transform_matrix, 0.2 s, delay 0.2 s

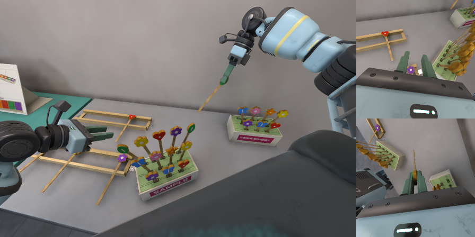R 503 -396 318, -8 42 -91, 63 -68 -37, 9. L 472 101 221, 42 -67 -61, -87 -50 -5, 32. Base. Head -21 43. Camera 97 -30 574, 68 -26 -69, -36 -93 0
right matrix: 0.769 0.634 -0.081 0.503 0.604 -0.679 0.417 -0.396 0.210 -0.370 -0.905 0.318; gripper: 0.009
left matrix: 0.271 -0.866 0.421 0.472 -0.552 -0.498 -0.669 0.101 0.789 -0.051 -0.612 0.221; gripper: 0.032
base: 0.000 0.000 0.000
head: -0.371 0.759

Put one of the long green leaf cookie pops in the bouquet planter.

right matrix: 0.681 0.732 -0.040 0.478 0.707 -0.641 0.300 -0.497 0.194 -0.232 -0.953 0.299
left matrix: 0.482 -0.769 0.420 0.434 -0.584 -0.640 -0.500 0.125 0.653 -0.004 -0.757 0.173
